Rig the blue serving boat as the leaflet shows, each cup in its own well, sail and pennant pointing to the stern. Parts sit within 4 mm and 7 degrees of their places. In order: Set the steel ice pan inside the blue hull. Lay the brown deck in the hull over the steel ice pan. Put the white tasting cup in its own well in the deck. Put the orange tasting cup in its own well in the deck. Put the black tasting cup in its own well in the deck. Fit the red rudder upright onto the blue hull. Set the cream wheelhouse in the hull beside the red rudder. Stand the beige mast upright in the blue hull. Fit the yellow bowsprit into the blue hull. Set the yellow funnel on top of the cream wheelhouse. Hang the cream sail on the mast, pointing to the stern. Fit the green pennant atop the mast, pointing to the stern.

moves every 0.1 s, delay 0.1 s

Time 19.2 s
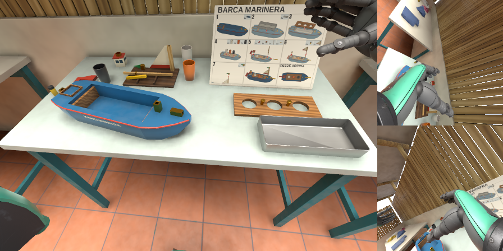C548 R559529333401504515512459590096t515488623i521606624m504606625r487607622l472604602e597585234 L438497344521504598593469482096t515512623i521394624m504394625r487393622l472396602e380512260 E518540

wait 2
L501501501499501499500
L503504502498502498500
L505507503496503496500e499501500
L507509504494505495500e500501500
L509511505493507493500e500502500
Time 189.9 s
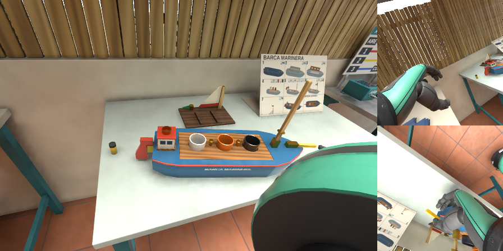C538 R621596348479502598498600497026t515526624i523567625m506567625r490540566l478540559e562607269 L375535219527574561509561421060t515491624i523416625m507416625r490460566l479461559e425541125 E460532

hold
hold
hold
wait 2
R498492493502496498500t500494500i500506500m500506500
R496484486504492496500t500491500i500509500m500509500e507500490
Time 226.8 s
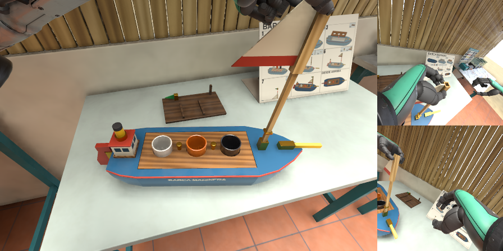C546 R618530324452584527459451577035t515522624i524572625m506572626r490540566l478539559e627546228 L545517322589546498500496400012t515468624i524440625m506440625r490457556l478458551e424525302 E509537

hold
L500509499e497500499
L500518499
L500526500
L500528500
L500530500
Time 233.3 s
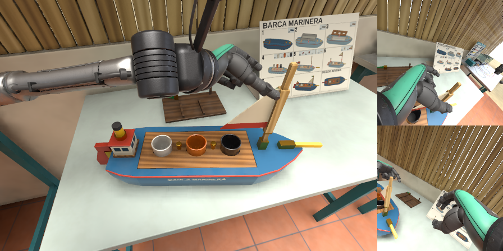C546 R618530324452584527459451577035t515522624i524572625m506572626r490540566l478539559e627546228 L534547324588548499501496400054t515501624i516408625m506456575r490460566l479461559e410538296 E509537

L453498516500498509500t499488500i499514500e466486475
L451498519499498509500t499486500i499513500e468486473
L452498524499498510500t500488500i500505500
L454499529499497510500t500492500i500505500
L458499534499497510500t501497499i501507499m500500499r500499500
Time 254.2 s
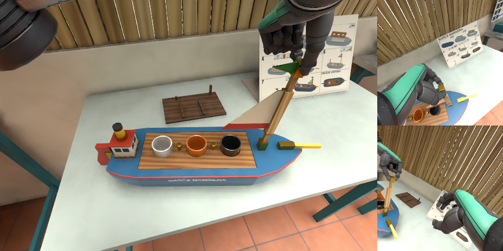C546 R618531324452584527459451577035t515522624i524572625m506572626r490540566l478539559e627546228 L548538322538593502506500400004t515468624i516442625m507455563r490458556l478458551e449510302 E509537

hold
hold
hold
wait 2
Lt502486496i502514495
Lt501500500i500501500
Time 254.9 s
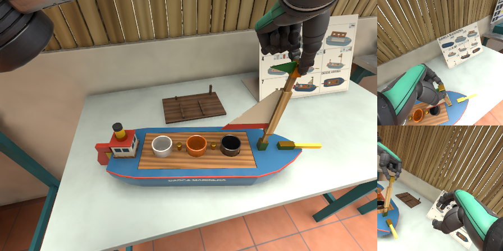C546 R618531324452584527459451577035t515522624i524572625m506572626r490540566l478539559e627546228 L547538322539592502506500400004t515468624i516442625m507455563r490458556l478458551e447511302 E509537

Lt500501500i500499500
Lt500501500i500499500
Lt500501499i500498499
Lt500502500i500498500
Lt500508500i500490500m500502503r500500503l500501501
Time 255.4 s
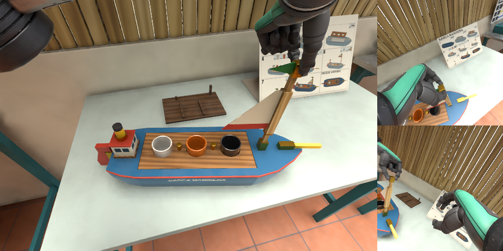C546 R618531324452584527459451577035t515522624i524572625m506572626r490540566l478539559e627546228 L547538322539592502506500400008t516471624i516439625m507455563r490458556l478458551e447511302 E509537

Li499490500m500501503r500501504l500502505
Lt499504500i499493500m500501507r500503504l500501504
Lm500500506r500500504l500501503
Lm499500506r500500504l500500502
Lm499500505r500500504
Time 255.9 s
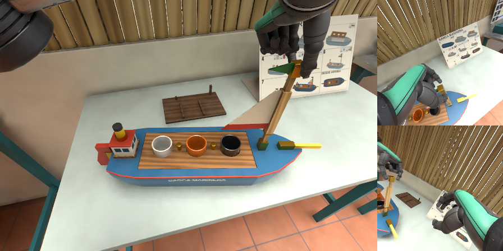C546 R618531324452584527459451577035t515522624i524572625m506572626r490540566l478539559e627546228 L547538322539592502506500400019t515477624i515430626m507456570r490459561l478460556e447511302 E509537

Lm500500502r500501503l501500502
Lm500500502r500500502
Lr500500502l500500502
Ll500500502
L499496500
L498490499e499492497
L496483499l501501500
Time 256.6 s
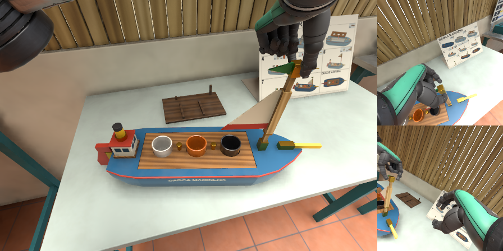C546 R618531324452584527459451577035t515522624i524572625m506572626r490540566l478539559e627546228 L547538322539592502506500400018t515477624i515429626m506457574r490460566l478460559e447510302 E509537

L495479500
L495478500
L495483499
L497489499
L499494500
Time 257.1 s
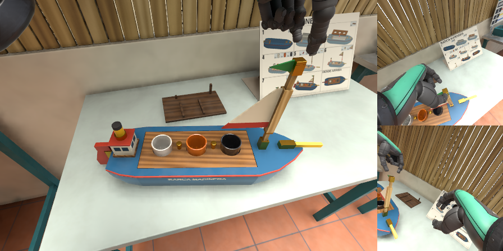C546 R618530324452584527459451577035t515522624i524572625m506572626r490540566l478539559e627546228 L545527321539592502506500400018t515477624i515429626m506457574r490460566l479461559e446505300 E509537

hold
hold
hold
hold
L495500501t500506501i500495500
L489500503t500511501i500489500
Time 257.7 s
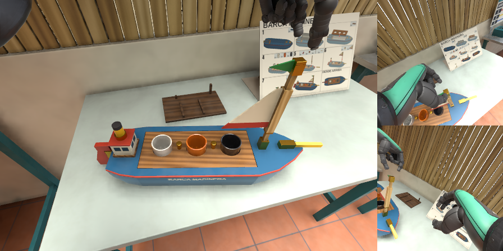C546 R618530324452584527459451577035t515522624i524572625m506572626r490540566l478539559e627546228 L545526322539592502506500400018t515477624i515429626m506457574r490460566l479461559e446505300 E509537

L474500507t500514500i500486500
L459500510e462505498
L449499513
L446499513
L450500512
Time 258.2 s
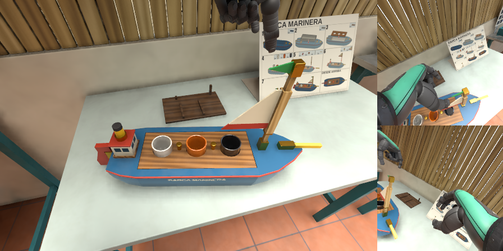C546 R618530324452583528459451577035t515522624i524572625m506572626r490540566l478539559e627546228 L524527327539592502506500400040t515491624i515415626m506456574r490460566l479461559e426510299 E509537

L458500511
L472500508
L485500504
hold
hold
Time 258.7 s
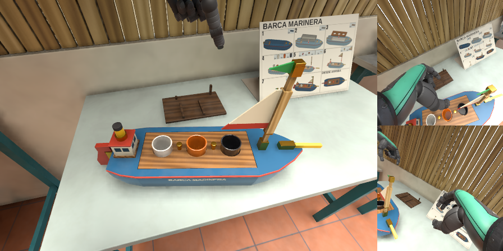C546 R618530324452584527459451577035t515522624i524572625m506572626r490540566l478539559e627546228 L511527330539592502506500400040t515491624i515415626m506456574r490460566l479461559e415514296 E509537

hold
hold
hold
hold
hold
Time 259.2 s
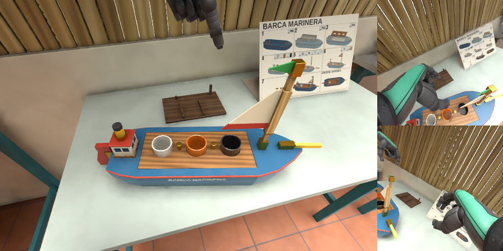C546 R618530324452584527459451577035t515522624i524572625m506572626r490540566l478539559e627546228 L511527330539592502506499400040t515491624i515415626m506456574r490460566l479461559e415514296 E509537

hold
hold
hold
hold
hold
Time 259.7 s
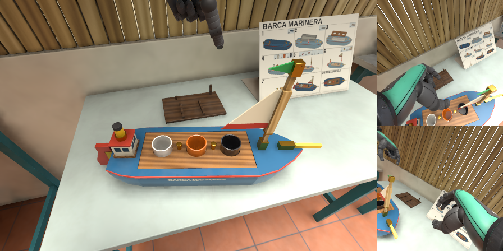C546 R618530324452584527459451577035t515522624i524572625m506572626r490540566l478539559e627546228 L511527330539592502506499400040t515491624i515415626m506456574r490460566l479461559e415514296 E509537

done
